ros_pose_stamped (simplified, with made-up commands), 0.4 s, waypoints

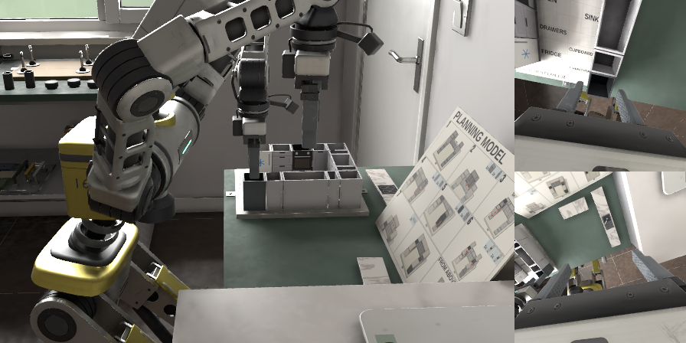R 368 -238 329, 0 0 -100, 0 -100 0, 110. L 233 113 108, 0 0 -100, 16 -99 0, 60. Base. Camera 399 -1156 648, -11 91 -40, 99 12 0
right_pose: {position: {x: 0.3682, y: -0.2379, z: 0.3291}, orientation: {x: -1.000, y: 0.000, z: 0.000, w: 0.000}}
right_gripper: {position: 0.1100}
left_pose: {position: {x: 0.2335, y: 0.1128, z: 0.1084}, orientation: {x: 0.997, y: 0.082, z: 0.000, w: 0.000}}
left_gripper: {position: 0.0603}
base: {forward: 0.0000, left: 0.0000, turn_left: 0.000}

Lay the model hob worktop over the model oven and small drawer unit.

left_pose: {position: {x: 0.3252, y: 0.1505, z: 0.1217}, orientation: {x: 0.989, y: -0.146, z: 0.001, w: 0.000}}
left_gripper: {position: 0.0643}
